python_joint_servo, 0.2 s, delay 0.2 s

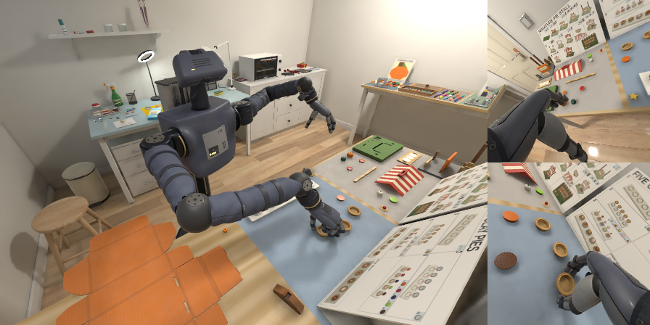R joints 88 20 -94 87 59 -61 56, 614 15 18, 0 1 -100, 93 36 0, 46, tips 15 17 124, 24 78 126, 6 78 126, -10 40 65, -21 39 59. L joints 95 104 -70 127 83 -80 35, 380 450 170, 0 0 -100, -98 -21 0, 96, tips 15 12 123, 21 -106 124, 4 -106 125, -13 -107 122, -28 -104 102. Torso joints 549. Base. Camera 701 -494 621, -54 62 -57, 76 64 -3
right.servo_j([1.542, 0.342, -1.644, 1.527, 1.025, -1.068, 0.975])
right.gripper.move(0.046)
right.move_thumb(0.015, 0.017, 0.124)
right.move_index(0.024, 0.078, 0.126)
right.move_middle(0.006, 0.078, 0.126)
right.move_ring(-0.010, 0.040, 0.065)
right.move_little(-0.021, 0.039, 0.059)
left.servo_j([1.663, 1.822, -1.220, 2.220, 1.452, -1.403, 0.611])
left.gripper.move(0.096)
left.move_thumb(0.015, 0.012, 0.123)
left.move_index(0.021, -0.106, 0.124)
left.move_middle(0.004, -0.106, 0.125)
left.move_ring(-0.013, -0.107, 0.122)
left.move_little(-0.028, -0.104, 0.102)
torso.move(0.549)
base.move(0.000, 0.000, 0.000)

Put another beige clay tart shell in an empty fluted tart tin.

right.servo_j([1.544, 0.341, -1.643, 1.528, 1.025, -1.070, 0.975])
right.gripper.move(0.028)
right.move_thumb(0.015, 0.022, 0.123)
right.move_index(0.024, 0.074, 0.125)
right.move_middle(0.006, 0.075, 0.125)
right.move_ring(-0.010, 0.040, 0.064)
right.move_little(-0.021, 0.039, 0.058)
